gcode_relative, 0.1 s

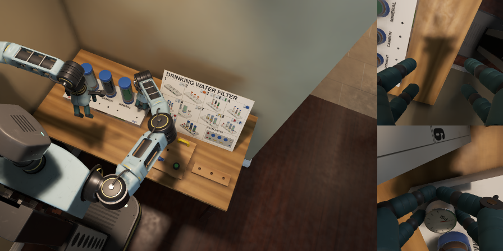R 564 -100 60, 0 0 -100, -98 21 0, 0, tips 19 -11 126, 19 3 123, -19 26 131, -19 -25 131. L 341 31 311, 0 0 -100, -94 -33 0, 56, tips 19 36 130, 19 -36 131, -19 -36 131, -19 36 131. Base. Camera -35 -456 1322, 41 9 -91, 36 -93 8

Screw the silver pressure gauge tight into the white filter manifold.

T1 G91 G1 X-3.0 Y1.0 Z0.1 A-0.3 B0.3 C-8.7 S30.7
T1 M100 (middle) 0.0 -1.4 0.1
T2 G91 G1 X0.0 Y0.0 Z0.0 A0.0 B0.0 C0.0 S56.0
